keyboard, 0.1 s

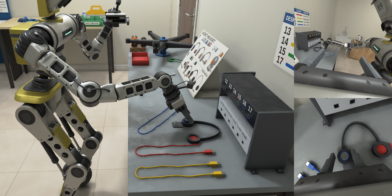R 187 575 957, 57 82 4, 7 0 -100, 50. L -159 274 1411, 15 7 -99, -99 -1 -15, 110. Base. Camera 616, 1 46 89, 100 -1 0

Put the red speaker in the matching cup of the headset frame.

R> a2 r9 w15 q1
